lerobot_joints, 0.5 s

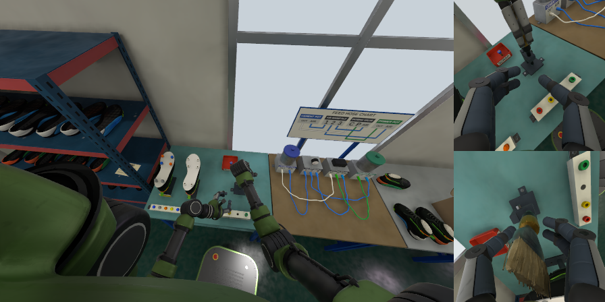R joints -35 17 77 -28 -65 -132, 547 54 178, -1 0 -100, -99 12 1, 43, tips 0 -30 145, 12 30 146, -12 29 147. L joints 0 -31 117 49 -72 19, 393 104 211, 77 -27 -57, -52 -79 -32, 29, tips 0 24 146, 12 -22 146, -12 -22 146. Torso joints 824. Base. Camera 104 21 1023, 59 17 -79, 27 -96 0
{"right_j1.pos": -35.4, "right_j2.pos": 16.9, "right_j3.pos": 76.7, "right_j4.pos": -28.2, "right_j5.pos": -65.5, "right_j6.pos": -132.3, "right_grip.pos": 34, "right_thumb_x.pos": 0.0, "right_thumb_y.pos": -30.3, "right_thumb_z.pos": 145.3, "right_index_x.pos": 11.5, "right_index_y.pos": 29.7, "right_index_z.pos": 146.4, "right_middle_x.pos": -11.5, "right_middle_y.pos": 29.1, "right_middle_z.pos": 146.5, "left_j1.pos": 0.0, "left_j2.pos": -31.3, "left_j3.pos": 116.8, "left_j4.pos": 49.3, "left_j5.pos": -71.9, "left_j6.pos": 18.8, "left_grip.pos": 23, "left_thumb_x.pos": 0.0, "left_thumb_y.pos": 23.6, "left_thumb_z.pos": 145.5, "left_index_x.pos": 11.5, "left_index_y.pos": -22.5, "left_index_z.pos": 146.4, "left_middle_x.pos": -11.5, "left_middle_y.pos": -22.2, "left_middle_z.pos": 146.2, "t1.pos": 824.0, "forward.pos": 0.0, "left.pos": 0.0, "turn_left.pos": 0.0}

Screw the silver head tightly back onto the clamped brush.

{"right_j1.pos": -31.2, "right_j2.pos": 14.0, "right_j3.pos": 80.6, "right_j4.pos": -5.5, "right_j5.pos": -54.9, "right_j6.pos": -171.2, "right_grip.pos": 34, "right_thumb_x.pos": 0.0, "right_thumb_y.pos": -29.7, "right_thumb_z.pos": 145.2, "right_index_x.pos": 11.5, "right_index_y.pos": 29.8, "right_index_z.pos": 146.4, "right_middle_x.pos": -11.5, "right_middle_y.pos": 29.9, "right_middle_z.pos": 146.4, "left_j1.pos": 0.0, "left_j2.pos": -31.3, "left_j3.pos": 116.8, "left_j4.pos": 49.3, "left_j5.pos": -71.9, "left_j6.pos": 18.8, "left_grip.pos": 23, "left_thumb_x.pos": 0.0, "left_thumb_y.pos": 23.7, "left_thumb_z.pos": 145.5, "left_index_x.pos": 11.5, "left_index_y.pos": -23.1, "left_index_z.pos": 146.3, "left_middle_x.pos": -11.5, "left_middle_y.pos": -22.1, "left_middle_z.pos": 146.2, "t1.pos": 824.0, "forward.pos": -0.1, "left.pos": 0.0, "turn_left.pos": 0.0}
